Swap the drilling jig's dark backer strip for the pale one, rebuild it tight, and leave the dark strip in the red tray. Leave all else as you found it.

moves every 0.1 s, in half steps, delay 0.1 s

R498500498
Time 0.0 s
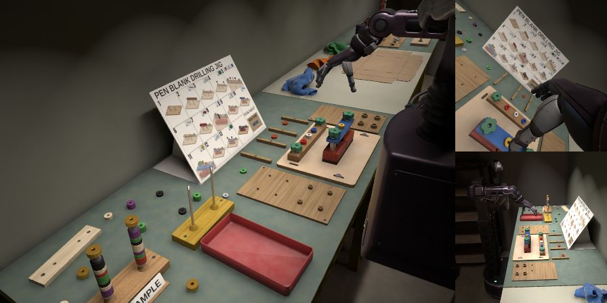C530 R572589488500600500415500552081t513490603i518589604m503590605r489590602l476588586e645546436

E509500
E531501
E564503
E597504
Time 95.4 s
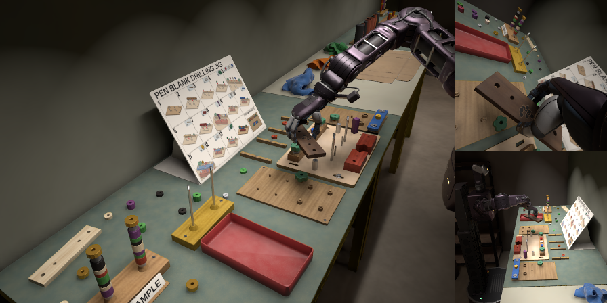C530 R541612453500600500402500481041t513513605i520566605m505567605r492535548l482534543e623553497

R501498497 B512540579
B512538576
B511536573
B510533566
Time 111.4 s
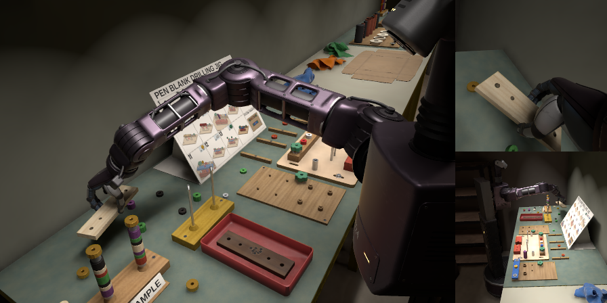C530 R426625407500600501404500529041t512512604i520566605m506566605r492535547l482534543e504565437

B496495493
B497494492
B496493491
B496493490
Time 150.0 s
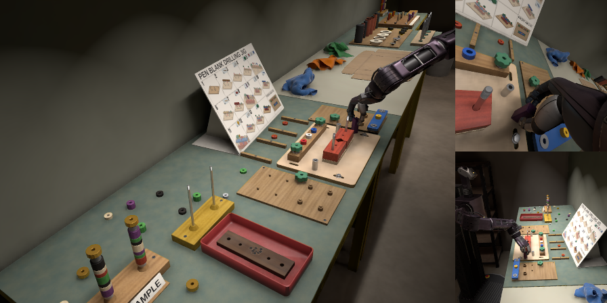C530 R605635525500600500469500595025t513521604i520559605m505559605r492534555l483533550e675565512

Rt500506500i500489500m500489500
R500500497t500506500i500492500
Rt500505500i500494500m500495500
Rt500500499i500499500m499500500
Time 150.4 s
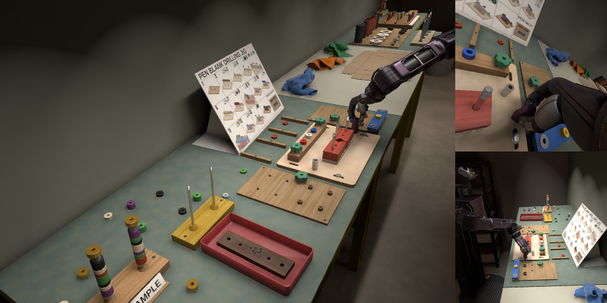C530 R605635525500600500469500595016t513523605i520552606m506552605r492534556l482533550e675565512

Rt500505498i500497499m500498499r500500499l500500499
Rt501510497i499495498m500495498r500500497l501500498
R499492499t501513496i499494497m500494497
R500482497i499494498l501500498
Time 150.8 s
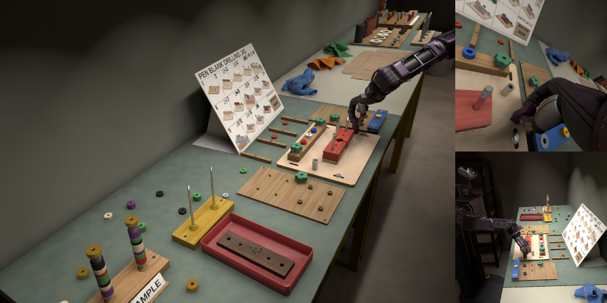C530 R605635525500600500469500595015t513524604i520551605m505552605r492534555l482533550e675565512

R498464496t501512497m499494498r500500498l500500498
R497448494r500500498
R493430490r500500498l500500498e501460490
R488416481500502500500r500500498e492436482
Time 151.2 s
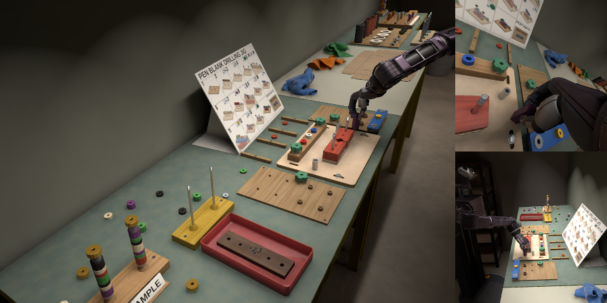C530 R604629524500600500469500595013t513525604i520551605m505551605r492534552l482533547e676562511

R477410466500504500500e478420474
R465412452500506500500r500500498l500501498e459408462
R453430435501506499500e439410454
R443452423501508499500e420420445
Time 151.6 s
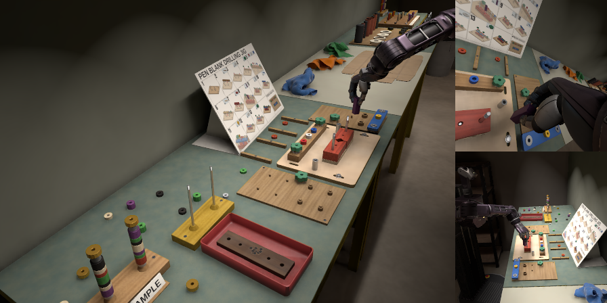C530 R600612519499600500471500596013t513525604i520551605m505551605r492534550l482533545e672547506

R439486416499510499500m500494497r500501499l500501499e409448449
R437516418499510499500e400466446
R446546429500508500500e405492459
R458564442e418516474
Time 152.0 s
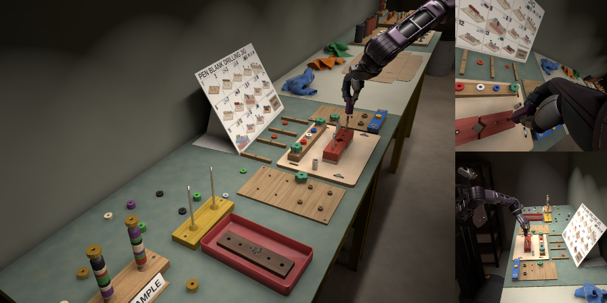C530 R589608503500600500477500597013t513525604i520551605m505551605r492534548l482534543e654535496

R474566463499502501500r499501499l500501499e445540498
R486560479499502501500
R494542492
R498528496
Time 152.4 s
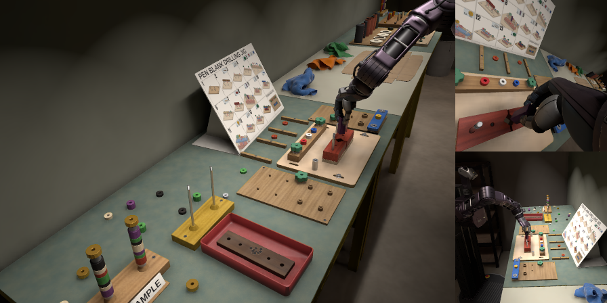C530 R582621495500600500480500598013t513525604i520551605m505551605r491535547l482535543e641541493

R500512497
hold
hold
hold
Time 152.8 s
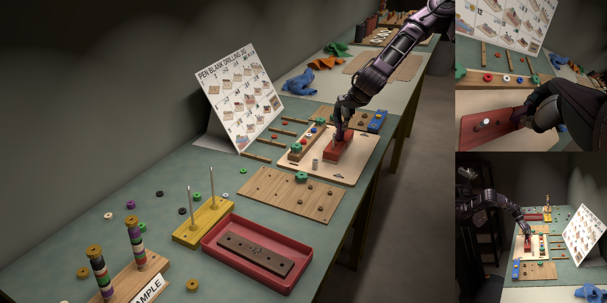C530 R582625495500600500480500598013t513525604i520551605m505551605r491535547l482536543e639543494

R500500500500496497500
R500502503500490497500
R500506503500492497500
R500508500
R497510497
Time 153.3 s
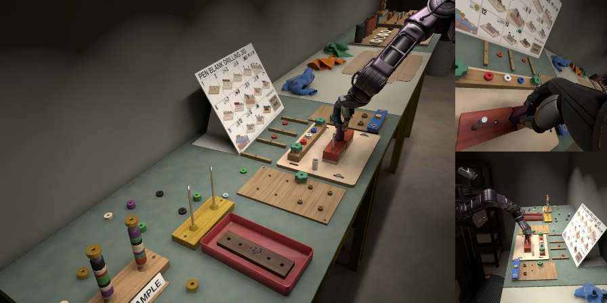C530 R582625496501600500476501597013t513525604i520551605m505551605r491535547l482536543e640544494

R497510497
R500508497
hold
hold
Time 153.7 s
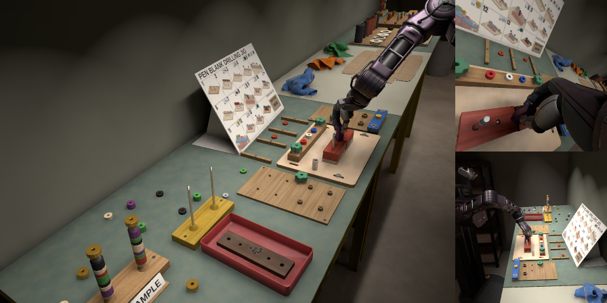C530 R582627496502600500475501597013t513525604i520551605m505551605r491535547l482536543e639545495

hold
R500504497499498501500
R501512499497498503500
R501520499497498503500
R501524499
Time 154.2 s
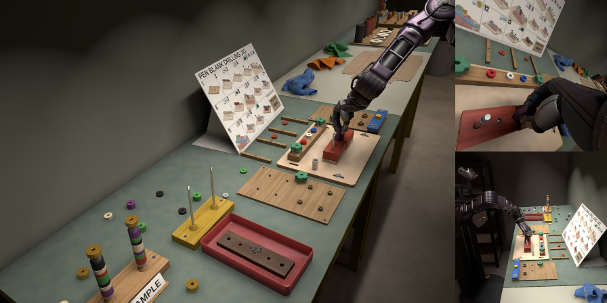C530 R582629496501600499475501597013t513525604i520551605m505551605r491535547l482536543e640546495

R500522497
R500514497t500512496r500501500
R500506497
R500502497
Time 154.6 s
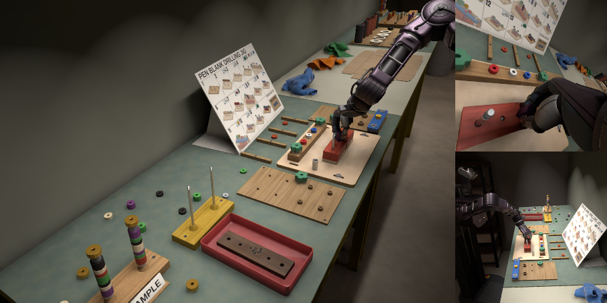C530 R582633496500600498474502597013t513525604i520551605m505551605r491536547l482536543e639549496

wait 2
R499500499t500506499i500497499m500497499
R499498499t501500500i500501500m500500501
R500492497t500498500i500502500m500502500
R500482497t500496500i500504500m500504500
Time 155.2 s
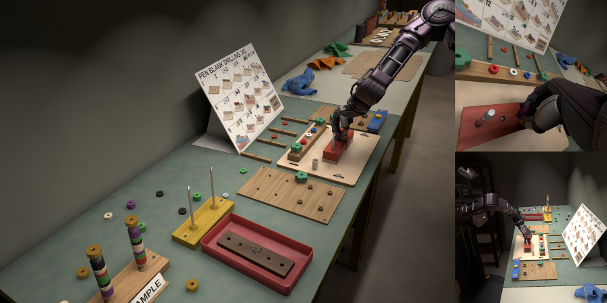C530 R582633496500600498474502597015t513524604i520551605m505551605r491536547l482536542e639549496

R498464496t500493500i500508500m500509499r500500501l500500501
R495448493500496500500t500495500m500508500r500500503l501498503e515464489
R484438479501486501500r500499504l501497504e511458483
R469436466501474501500i500502500r500497504l500499503
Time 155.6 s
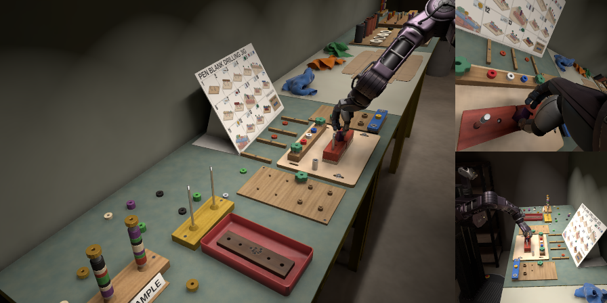C530 R582627495500600498473502596028t513518604i520559605m505559605r491536548l482535544e641545496

R458452454500466500500r500498504l500500502
R454472450501462499500r500499504l500500501
R451490447503460500500l500500501e479514497
R451500447501458501500l500500501e477526501
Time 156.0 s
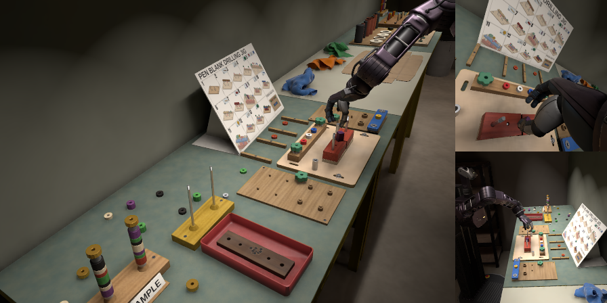C530 R575617488500600499454501589031t513517604i520560605m505561605r491533554l482533547e640540492

R453512448500460500500l500500501
R453522448500460500500l501500501e470536500
R452536445501460501500l501500501e466552504
R456548451501462501500
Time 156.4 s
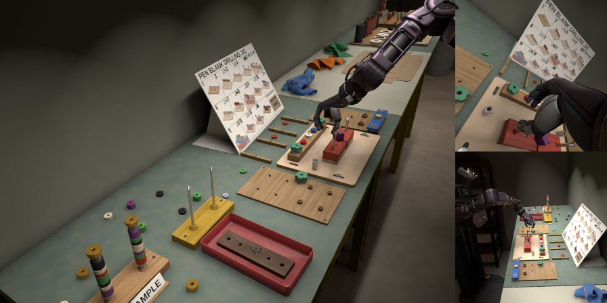C530 R566618479501600500433501574031t513517604i520560605m505561605r491534555l481533548e634545492

R466556460500470500500l500500501
R476556473500480500500
R489544485
R497530494e495528506
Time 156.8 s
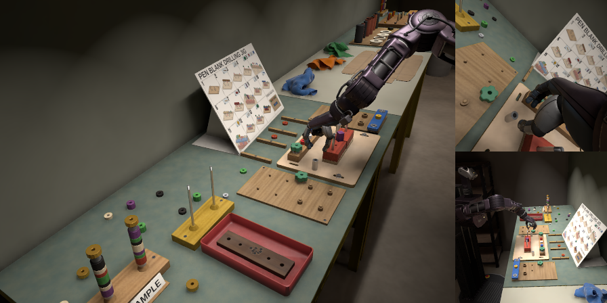C530 R558628470501600500418501557031t513517604i520561605m505561605r491534555l482533549e628555491

Re500522508
hold
R500500497
R500500497500498500500
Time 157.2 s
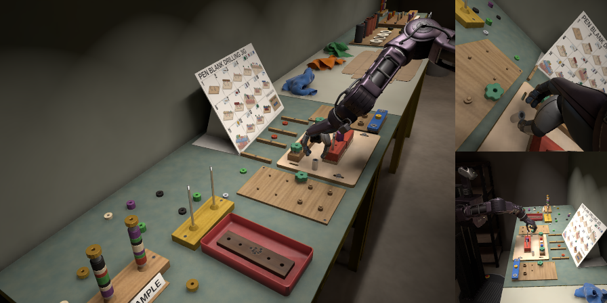C530 R557633469501600500416500555031t513517604i520561605m505561605r491534555l482533549e627560492

hold
hold
hold
R501506499
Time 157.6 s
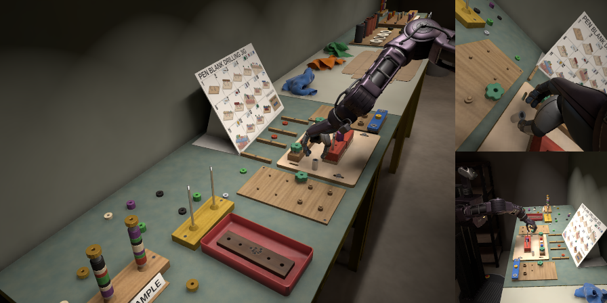C530 R557633469501600500416500554031t513517604i520561605m505561605r491534555l482533549e627560492

R504514498500500503500
R504526498
R501532499
R500530497e496534504
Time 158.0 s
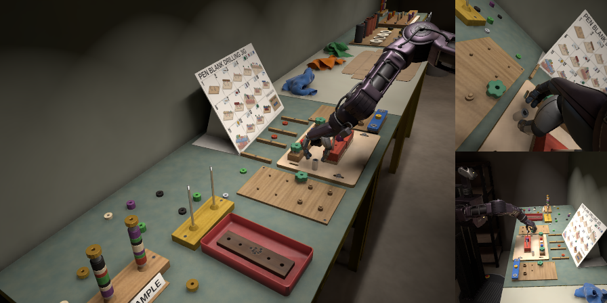C530 R558637469499600500416499554031t513517604i520561605m505561605r491534555l482533549e627562493

R500522497e497534506
Re500524506
hold
hold
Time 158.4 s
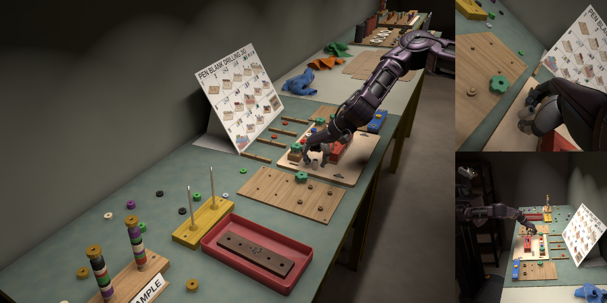C530 R558641469499600500416500554031t513517604i520561605m505561605r491534555l482533549e627568494

R500500497
hold
Rt500511500i500489500m500489500
hold
R500502497t500504500i500497500m500497500
Rt500505499i499498499m500498499r500500499
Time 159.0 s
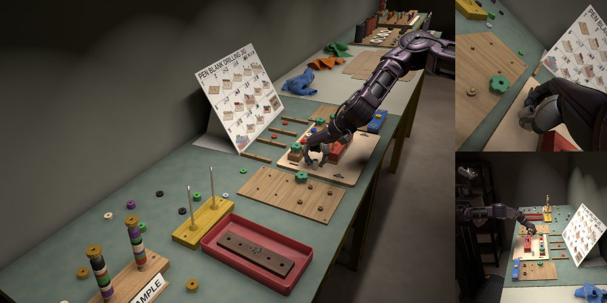C530 R557641469499600500416499554021t513522604i520555606m505555605r491534555l482533549e627568494

Rt501510497i499495498m500496498r500500498l501500498
Rt501513496i499493498m500493498r500500497
R501492499
R501484499r500500498l500500498
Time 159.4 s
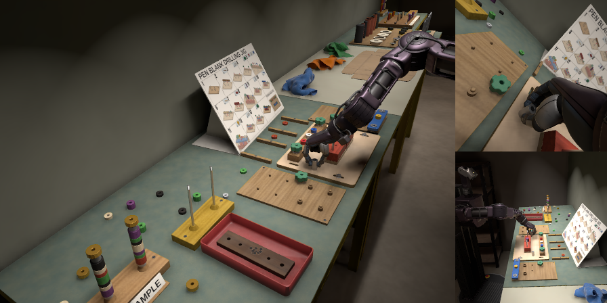C530 R557641469499600500416499554010t513528604i520551605m505551605r492534553l482533548e627568494

R501468499r500500498
R503452500r500500498l500500498
R510432507r500500498e521450503
R522416515
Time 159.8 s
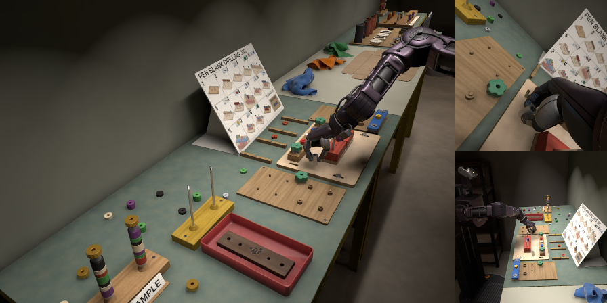C530 R558637469499600500416499554010t513529603i520551605m505551605r492533551l482533546e628565495

R536410523r500501498l500501498
R548416533
R554436539
R553462537e565472524
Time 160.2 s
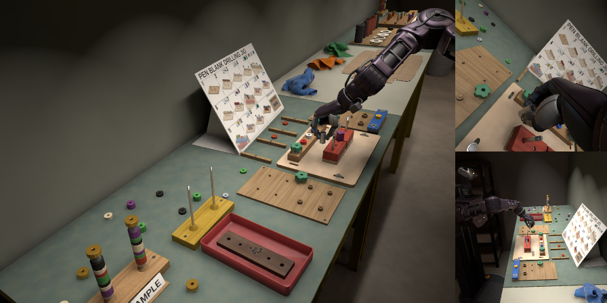C530 R564619474499600500416499554010t513529603i520551605m505551605r492534549l482534544e638553498

R542488528r500501499l500501499
R523506516
R509512505
hold
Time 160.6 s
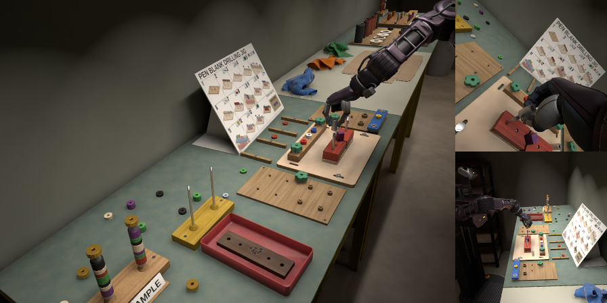C530 R573615480499600500416499554010t513529603i520551605m505551605r492535548l482535543e648550502

Rr500501499
R500500497
hold
R500500497
R501502496504502501500
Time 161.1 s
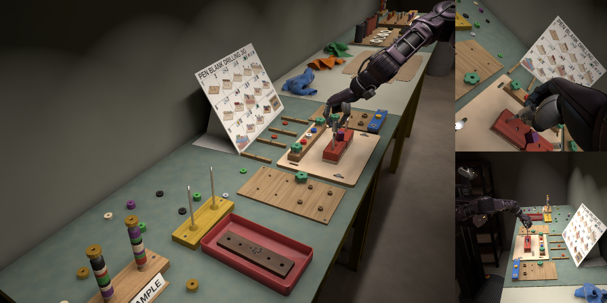C530 R573616481499600500416499554010t513529603i520551605m505551605r492536547l481535543e648551502

R502504491509502505500
R501506493
R500508494
R500510497
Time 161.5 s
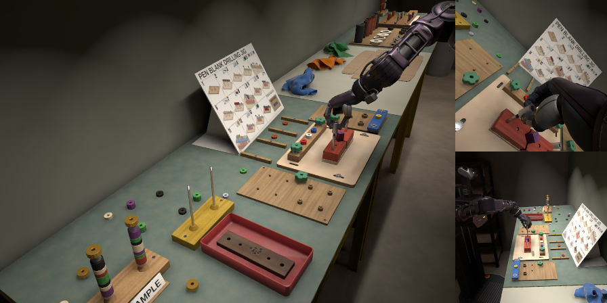C530 R573617480497600504416495555010t513529603i520551605m505551605r492536547l481535543e648551502

R500512497
hold
hold
hold
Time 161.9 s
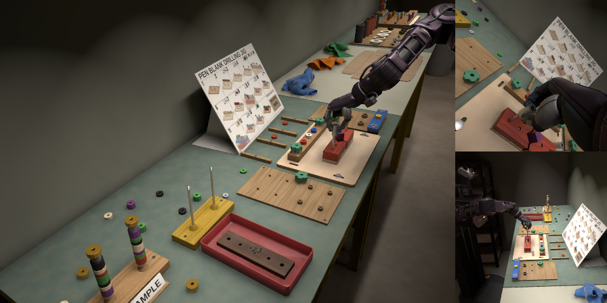C530 R573619480497600504416495555010t513529603i520551605m505551605r492536547l481535543e647553503

R500502497
R500504497t501509497m499494497
R501506499
R500506497
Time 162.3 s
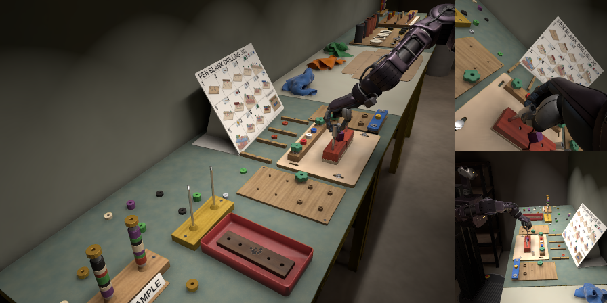C530 R573619480497600504416495555010t513529603i520551605m505551605r492536547l481535543e647553503

R499508499499500501500
R499510499
R501510499
R500510497
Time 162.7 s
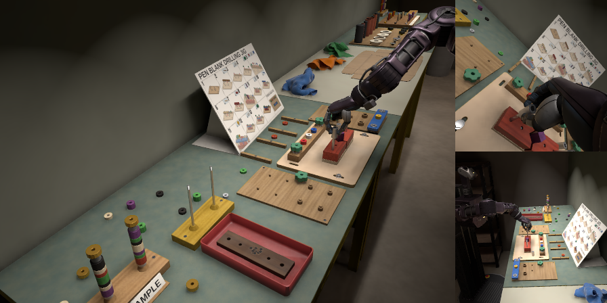C530 R573621480496600503416495555009t513529603i520551605m504550604r492536547l481535543e647555503

hold
R500504497
hold
hold
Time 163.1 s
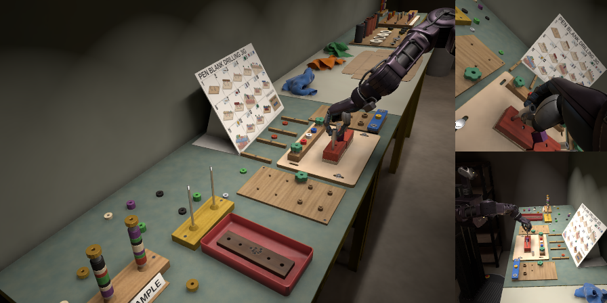C530 R573623480496600503416495555009t513529603i520551605m504550604r492536547l481535543e647556503

R500498497
R500502497
R500506497
R500516497499500499500
R499526499497500497500e496510502
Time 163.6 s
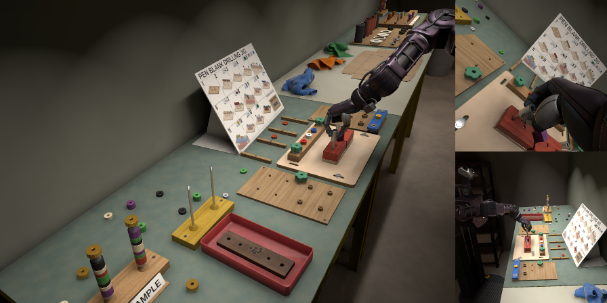C530 R573623480496600503416495555009t513529603i520551605m504550604r492536547l481535543e646556503

R500532497
R500530497t499509497i499494498m501495498
R500524497499500501500
R500518497
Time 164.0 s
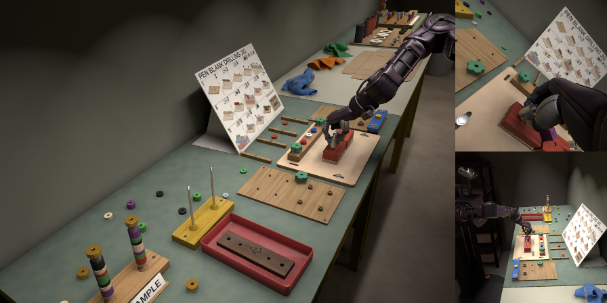C530 R573629480498600502416497555009t513529603i520551605m505550604r492536547l481535543e645559504

R500512497
hold
hold
Rt502510498i499495499
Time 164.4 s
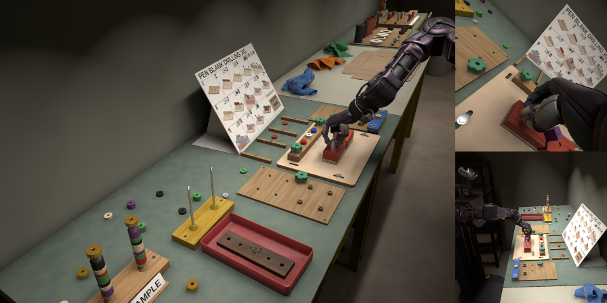C530 R573632480497600501416497555010t511528603i520550605m506551604r492536547l481535543e645562504

hold
Rt502507498i500497499m499496498
R500498497t500503499i500499499m500499499
R500496497t499499499i500501499m500501500
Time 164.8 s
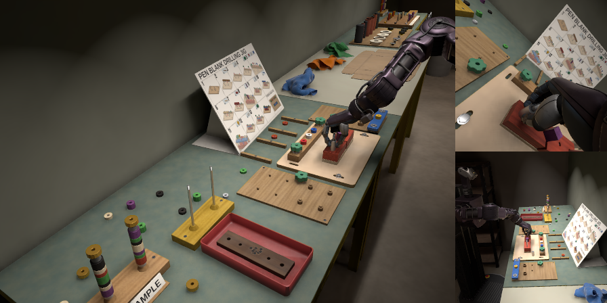C530 R573631480497600501416497555010t512528604i520551605m505551604r492536547l481535543e645562504

R500490497t499497500i500503500m501503500
R500482497t500495500i500505500m500505500
R501466499t500492500i500508500m500509500r500500503l500499503
R503452506t501493501i500506501m500507501r500499503l500499502
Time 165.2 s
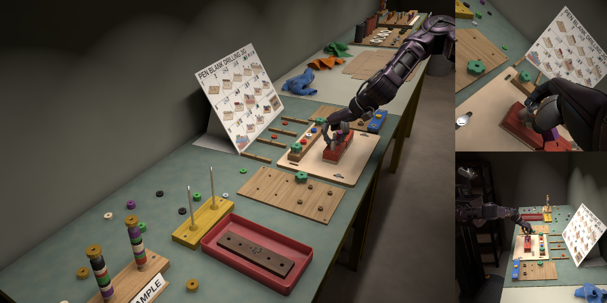C530 R573629480497600501416497555018t511524604i520555605m506555604r492536547l481535543e645561504

R511442529501502499500i500504501r500498506l500499503e534458501
R521442554500506497500r500499503l501498503e551460506
R530450579499510499500i500501500r500500503l501498503e567470513
R535460592499510499500r500500502l501499503
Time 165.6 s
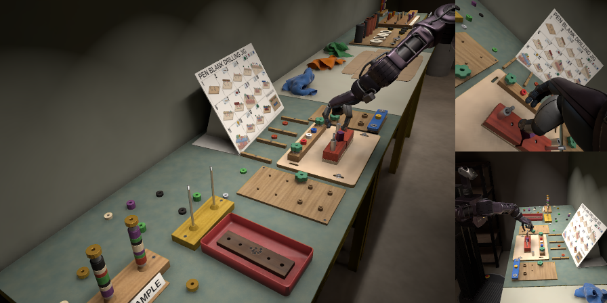C530 R576618488498600501418498557030t512518605i520560606m506561605r492534552l482533547e652553505

R537472602501510499500
R538488603500512497500r500500502
R540506605500512497500l500500501
R537526599500512497500r500500501l500500501e543524512
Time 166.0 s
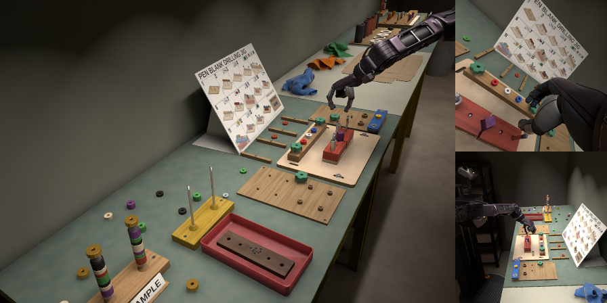C530 R583614506499600500422499562030t512518605i520561605m506561605r492534554l482533549e666553508

R530548582500510500500e527530512
R524568566500508500500
R514570540
R508562521501502499500
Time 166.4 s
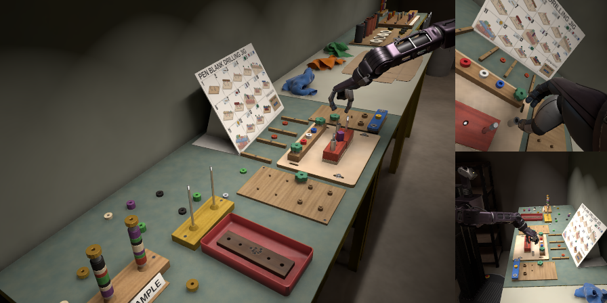C530 R590625525500600499426500568030t512518605i520561605m506561605r492534555l482533550e672559510

R503544506
R501528499
R500512497
R500504497
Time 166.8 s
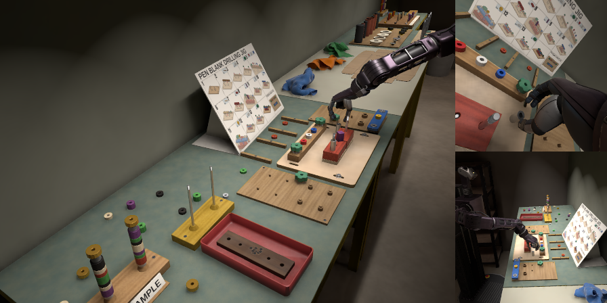C530 R591633527500600500427500568030t512518605i520561605m506561605r492534555l482533550e671565512

hold
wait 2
R501506496
R501514496
R501524496
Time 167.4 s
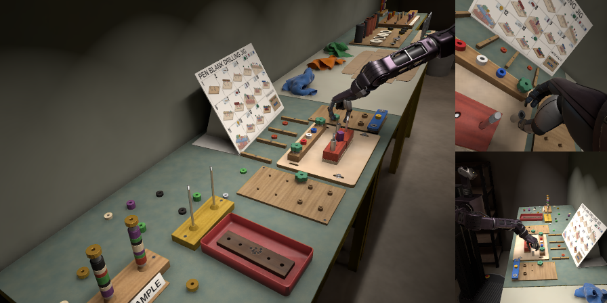C530 R591634527500600500427500568030t512518605i520561605m506561605r492534555l482533550e671565512

R500530497
R500530497e496514502
R500522497e494508500
R500510497
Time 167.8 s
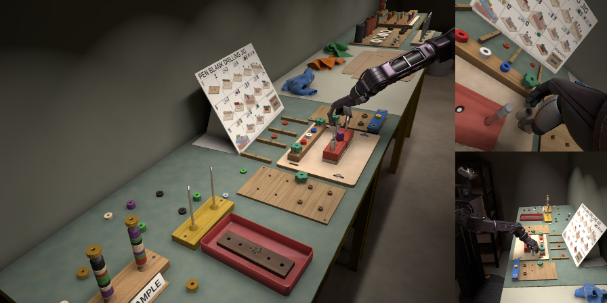C530 R591639526500600500427500568030t512518605i520561605m506561605r492534555l482533550e670569512

hold
hold
R500500500t500506500i500494500m499494500
Ri500489500m499488500
Rt500506500i500494500m500492500
